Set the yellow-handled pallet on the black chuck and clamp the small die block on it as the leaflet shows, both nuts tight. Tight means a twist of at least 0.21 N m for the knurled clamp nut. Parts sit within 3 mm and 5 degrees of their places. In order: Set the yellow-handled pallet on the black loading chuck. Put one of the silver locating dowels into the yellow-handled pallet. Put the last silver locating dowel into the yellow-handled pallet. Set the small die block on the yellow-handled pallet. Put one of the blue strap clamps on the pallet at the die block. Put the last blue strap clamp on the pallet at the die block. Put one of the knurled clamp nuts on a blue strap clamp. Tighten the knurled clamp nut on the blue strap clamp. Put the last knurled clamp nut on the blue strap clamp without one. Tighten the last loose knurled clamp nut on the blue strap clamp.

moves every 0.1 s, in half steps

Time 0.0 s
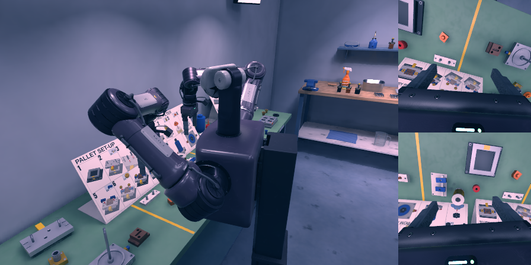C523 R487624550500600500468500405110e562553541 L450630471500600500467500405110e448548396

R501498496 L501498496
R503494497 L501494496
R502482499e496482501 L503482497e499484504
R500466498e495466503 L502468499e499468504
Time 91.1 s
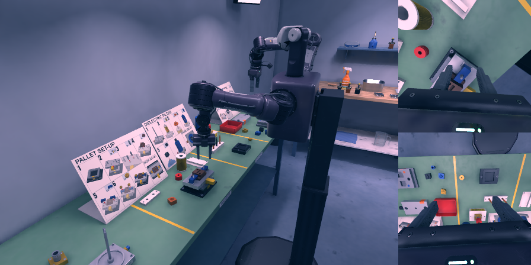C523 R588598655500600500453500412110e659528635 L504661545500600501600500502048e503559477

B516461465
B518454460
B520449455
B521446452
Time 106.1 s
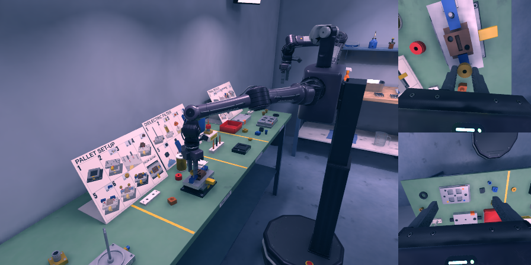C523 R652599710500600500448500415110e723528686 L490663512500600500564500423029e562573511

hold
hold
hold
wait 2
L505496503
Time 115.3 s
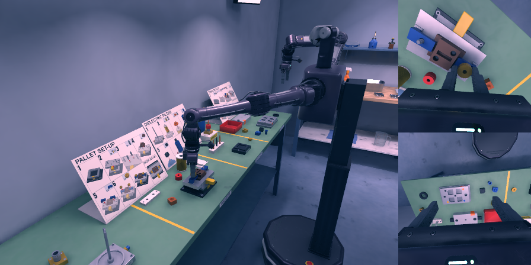C523 R652599710500600500448500415110e723529686 L490667512500600500497500400028e562579511

L502498499500612500500
L502498499500612502500
L502498499500612502500
L502498499500610500500
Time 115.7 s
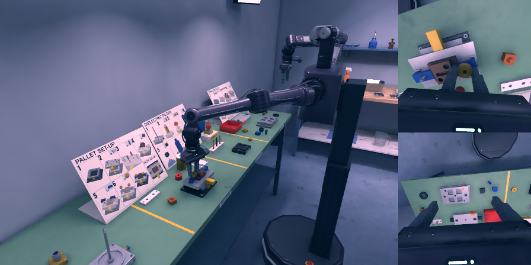C523 R652599710500600500448500415110e723529686 L490667513500600501422500438028e562576511

L502498499498612500500
L502498499500612502500
L502500499500612502500
L501500496498612501500
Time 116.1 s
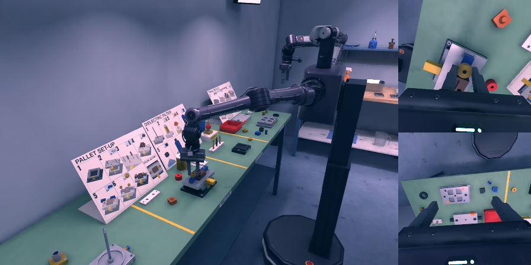C523 R652599710500600500448500415110e723529686 L490667513500600501404500529028e562574511

L501500496498612501500e496502507
L500500498500612502500
L500500498500612500500
L500500498500612502500e499504506
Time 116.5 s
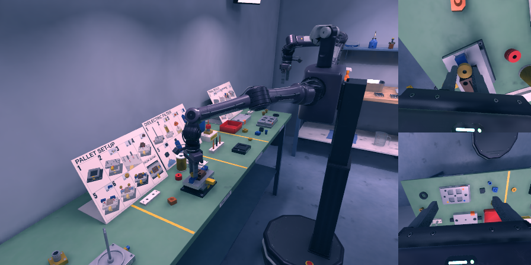C523 R652599710500600500448500415110e723528686 L491667512501600500451500587028e561573512

Re495496503 L500500498500612502500
L500500498500610502500
L500500498500612502500e499502504
Re496498501 L500500500500612500500
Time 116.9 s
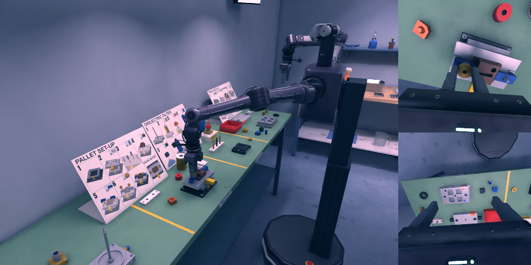C523 R652599710500600500448500415110e723527687 L491667512500600500544500590028e562574511

L500500500500612500500
L500500500500612502500
L500500500500608500500
L500500500500592500500e494502507
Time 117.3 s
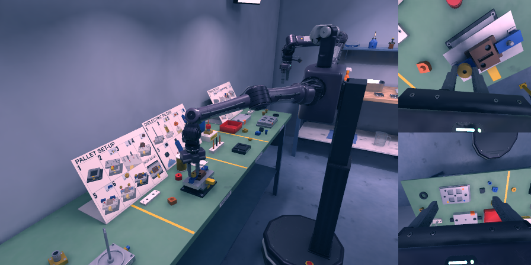C523 R652599710500600500448500415110e723528686 L490667512500600500596500528028e561573512

L502500500500572502515
L502500500500540500509
hold
hold
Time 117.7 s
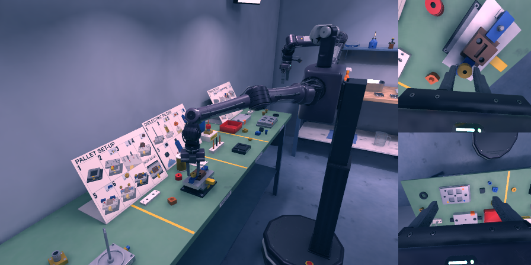C523 R652599710500600500448500415110e723528686 L490667512500600500600500503039e561573512

hold
hold
L504496501500496500500
L504496501500472500500
